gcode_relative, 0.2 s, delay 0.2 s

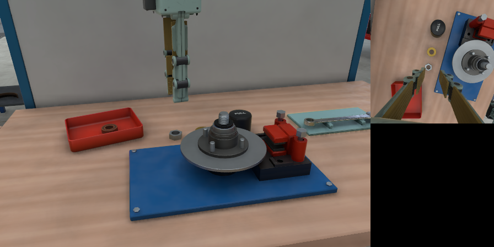R 802 -389 137, -2 0 -100, -99 -12 2, 46. Camera 144 -305 372, 89 -14 -44, -16 -99 -3

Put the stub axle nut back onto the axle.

G91 G1 X2.1 Y0.6 Z-26.6 A-0.5 B0.0 C1.3 S45.5
